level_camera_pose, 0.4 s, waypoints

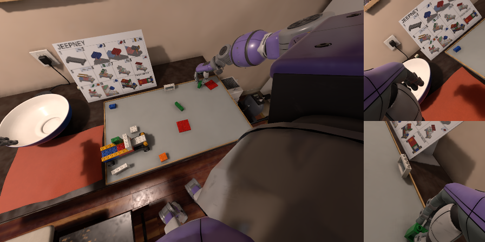R 113 533 573, 0 100 1, -88 0 48, 13, tips 15 32 125, 24 60 126, 6 59 127, -10 40 66. L -525 365 68, 0 100 0, 19 0 -98, 96, tips 15 12 123, 21 -106 124, 4 -106 125, -13 -107 122. Base. Head -41 61. Camera 586, 0 87 48, 100 0 0
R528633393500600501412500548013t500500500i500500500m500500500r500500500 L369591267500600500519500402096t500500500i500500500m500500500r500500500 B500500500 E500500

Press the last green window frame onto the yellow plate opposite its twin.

R528633393500600500412500548000t502520493i499492497m500491494r500500496
